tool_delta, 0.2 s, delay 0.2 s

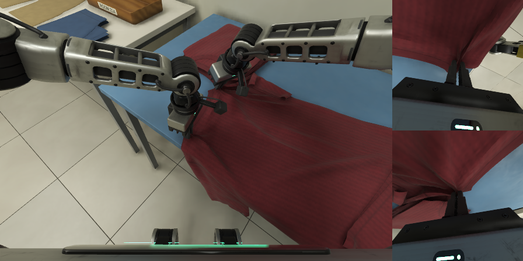R 77 415 466, -19 91 36, -88 0 -47, 3. L -25 445 291, 0 100 0, -41 0 -91, 7. Base. Head 0 56. Camera 1260, 0 83 56, 100 0 0

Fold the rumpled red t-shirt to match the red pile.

R500500500500500500499 L497499493500500500501 B500500500
